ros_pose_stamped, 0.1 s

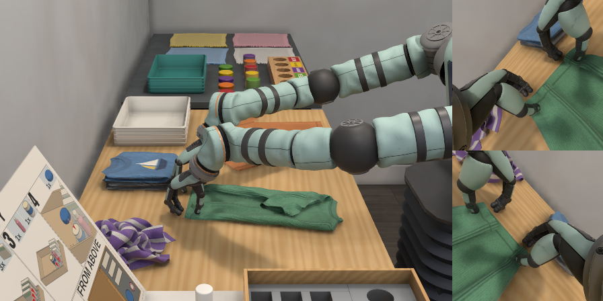R 692 -87 15, -8 11 -99, 99 14 -7, 26, tips 12 20 104, 18 59 105, 3 59 105. L 695 20 14, -9 -10 -99, -97 24 7, 26, tips 13 -20 104, 18 -59 105, 4 -59 105. Base. Camera 610 1195 662, 0 -92 -40, -100 0 0
right_pose: {position: {x: 0.6917, y: -0.0874, z: 0.0146}, orientation: {x: -0.657, y: -0.750, z: -0.015, w: 0.069}}
right_gripper: {position: 0.0264}
right_thumb: {thumb_x: 0.0125, thumb_y: 0.0198, thumb_z: 0.1042}
right_index: {index_x: 0.0176, index_y: 0.0588, index_z: 0.1053}
right_middle: {middle_x: 0.0034, middle_y: 0.0589, middle_z: 0.1052}
left_pose: {position: {x: 0.6948, y: 0.0205, z: 0.0138}, orientation: {x: 0.616, y: -0.785, z: 0.010, w: 0.068}}
left_gripper: {position: 0.0264}
left_thumb: {thumb_x: 0.0125, thumb_y: -0.0198, thumb_z: 0.1041}
left_index: {index_x: 0.0178, index_y: -0.0586, index_z: 0.1050}
left_middle: {middle_x: 0.0035, middle_y: -0.0591, middle_z: 0.1045}
base: {forward: 0.0000, left: 0.0000, turn_left: 0.000}

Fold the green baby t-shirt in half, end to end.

right_pose: {position: {x: 0.6917, y: -0.0873, z: 0.0123}, orientation: {x: -0.657, y: -0.750, z: -0.014, w: 0.070}}
right_gripper: {position: 0.0262}
right_thumb: {thumb_x: 0.0126, thumb_y: 0.0208, thumb_z: 0.1042}
right_index: {index_x: 0.0176, index_y: 0.0578, index_z: 0.1053}
right_middle: {middle_x: 0.0033, middle_y: 0.0578, middle_z: 0.1052}
left_pose: {position: {x: 0.6949, y: 0.0208, z: 0.0115}, orientation: {x: 0.616, y: -0.785, z: 0.009, w: 0.068}}
left_gripper: {position: 0.0253}
left_thumb: {thumb_x: 0.0126, thumb_y: -0.0209, thumb_z: 0.1051}
left_index: {index_x: 0.0178, index_y: -0.0576, index_z: 0.1055}
left_middle: {middle_x: 0.0036, middle_y: -0.0574, middle_z: 0.1057}
